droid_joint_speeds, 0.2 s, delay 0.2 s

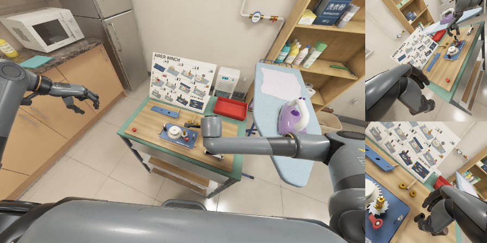R joints 53 54 -83 127 22 -86 107, 486 -83 72, 0 1 -100, 97 -25 -1, 31, tips 16 23 124, 26 70 125, 6 70 125, -13 41 66. L joints -5 62 28 114 91 -89 -32, 460 441 233, 0 0 -100, -71 71 0, 38, tips 17 -19 124, 26 -74 125, 6 -74 124, -13 -40 67. Torso joints 728. Camera 125 6 615, 61 5 -79, 8 -100 0

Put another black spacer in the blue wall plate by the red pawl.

[-0.05, -0.04, -0.04, -0.10, -0.08, 0.08, 0.01, 0.69, 0.000, 0.000, 0.000, 0.000, 0.000, 0.000, 0.000, 0.000, 0.000, 0.000, 0.000, 0.000, 0.00, 0.00, 0.00, 0.00, 0.00, 0.00, 0.00, 0.61, 0.000, 0.000, 0.000, 0.000, 0.000, 0.000, 0.000, 0.000, 0.000, 0.000, 0.000, 0.000, 0.000]
